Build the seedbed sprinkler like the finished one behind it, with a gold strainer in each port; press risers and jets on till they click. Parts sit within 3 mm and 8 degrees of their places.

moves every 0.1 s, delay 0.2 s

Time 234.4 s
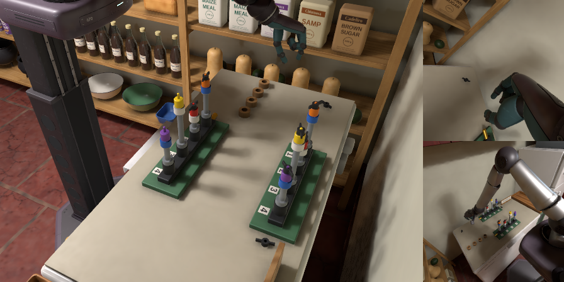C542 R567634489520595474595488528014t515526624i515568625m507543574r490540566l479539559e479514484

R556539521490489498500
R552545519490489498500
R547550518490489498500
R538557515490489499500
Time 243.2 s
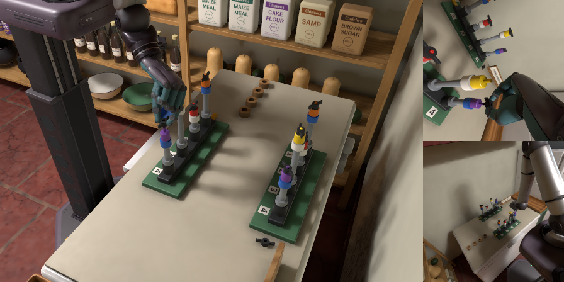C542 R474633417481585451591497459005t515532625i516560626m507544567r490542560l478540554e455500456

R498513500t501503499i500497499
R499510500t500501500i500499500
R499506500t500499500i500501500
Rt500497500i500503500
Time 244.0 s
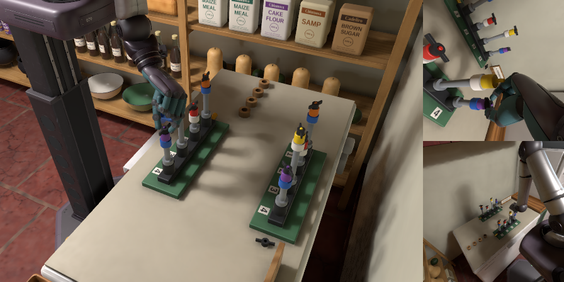C542 R474638417481585451591497459013t515527625i516566626m507544568r490541561l478540555e458505454

Rm499500502r500499503
hold
R499497500500501499500t500499500i500501500m500500502r500500502l500500501
R500486499m500500502r500500501
R501474495501502497500m500500502
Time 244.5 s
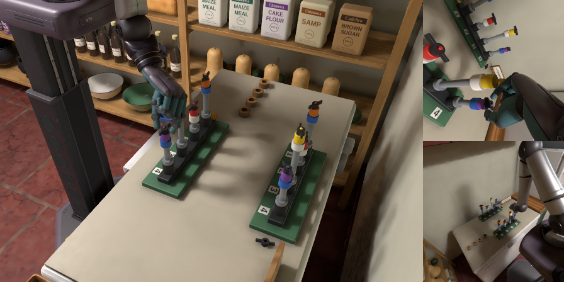C542 R474638417481585451591497459014t515527625i515567626m506544570r490540565l478540558e458505454

R507470482502505494500m500500502l501499501
R513474466504508491500m500500502
R517483451506510489500m500500502
R517491443507511489500
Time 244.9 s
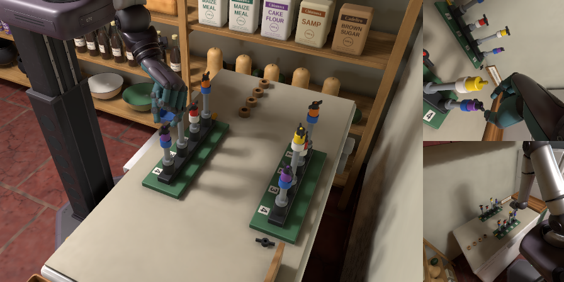C542 R477630413483587454589493455015t515526625i515568626m506544573r490540566l479539559e452498456

R516497441507511488500
R516502441507511488500
R520506444508511488500
R524509447508511488500
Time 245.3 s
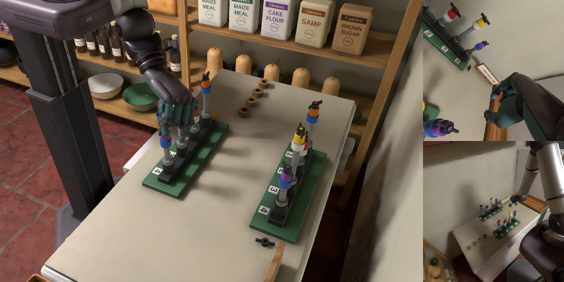C542 R483628394490592463581486443015t515526625i515568626m506544574r490540566l479539559e446500448

R532513453509511489500
R538516460509511489500
R545519469509511489500
R548521476509511489500
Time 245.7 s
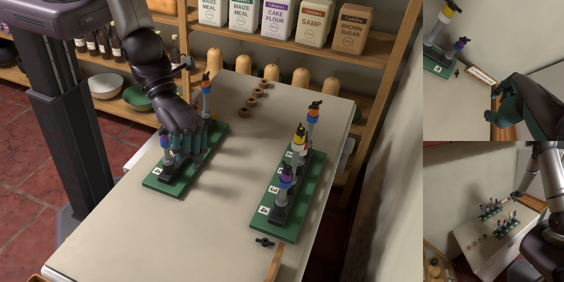C542 R495633377498597475570483431015t515526625i515568626m506544574r490540566l479539559e446508438

R550524483510510489500
R550526488510510489500
R549530491511510489500
R547533492511509490500
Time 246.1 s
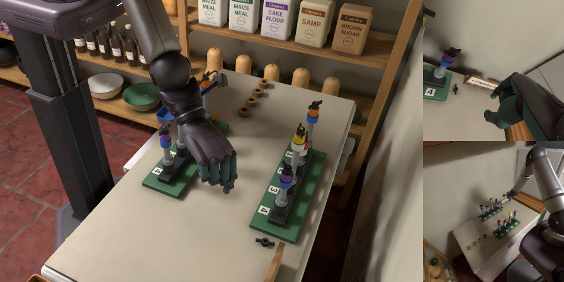C542 R511642371508599486559484421015t515526625i515568626m506544574r490540566l479539559e453520434

R543538492511509490500
R538543492511509490500
R530548491512509490500
R522552491512508491500
